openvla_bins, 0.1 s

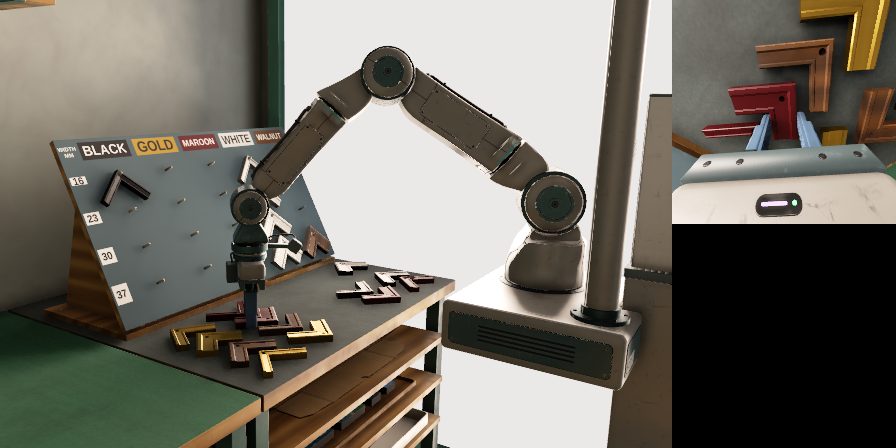R -167 184 1248, -2 98 20, 21 20 -96, 36. Camera 449, 1 -98 -20

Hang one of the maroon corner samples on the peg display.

128 122 127 128 128 128 0
